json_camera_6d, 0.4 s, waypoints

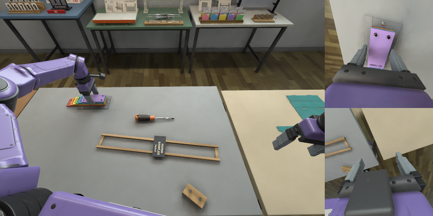R 416 125 449, 0 62 79, 98 15 -12, 94. L -378 -59 788, 0 62 78, 1 78 -62, 65. Base. Camera 1449, 0 -62 -79
{"right": {"position": [0.416, 0.125, 0.449], "rotation": [0.188, -0.772, 0.608, 0.982, 0.148, -0.116], "gripper": 0.094}, "left": {"position": [-0.378, -0.059, 0.788], "rotation": [1.000, -0.008, 0.012, 0.013, 0.783, -0.622], "gripper": 0.065}, "base": [0.000, 0.000, 0.000]}

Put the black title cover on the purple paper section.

{"right": {"position": [0.416, 0.125, 0.449], "rotation": [0.188, -0.772, 0.607, 0.982, 0.148, -0.116], "gripper": 0.094}, "left": {"position": [-0.378, -0.062, 0.784], "rotation": [1.000, -0.008, 0.012, 0.014, 0.783, -0.622], "gripper": 0.068}, "base": [0.000, 0.000, 0.000]}
